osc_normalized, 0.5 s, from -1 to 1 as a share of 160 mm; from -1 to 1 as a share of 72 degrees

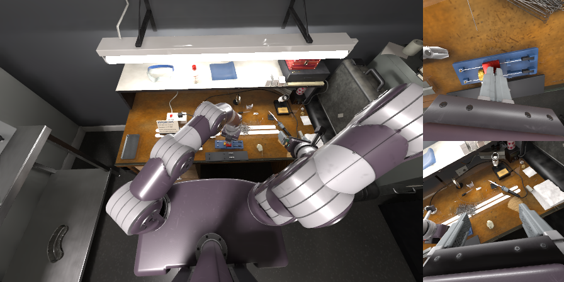R 324 -376 279, 77 -19 -61, -30 -95 -9, 94. L 443 -132 47, 0 1 -100, -43 -90 -1, 4. Base. Camera 5 -5 873, 48 -2 -88, -5 -100 0

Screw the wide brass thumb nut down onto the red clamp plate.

[0.003, -0.001, -0.001, 0.000, 0.000, 0.000, -1.00, 0.005, -0.006, 0.010, 0.003, -0.002, 0.160, 0.35, 0.000, 0.000, 0.000]
